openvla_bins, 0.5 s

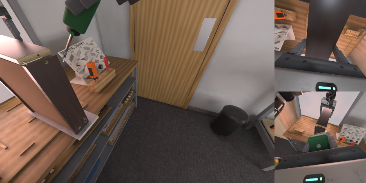R -101 -165 184, -90 19 40, 1 -89 46, 42. L -436 -153 339, -6 73 68, -38 61 -69, 87. Base. Camera 541, 0 -75 -66

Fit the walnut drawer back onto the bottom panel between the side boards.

128 128 128 128 128 128 74 134 132 128 127 128 128 152 128 128 128
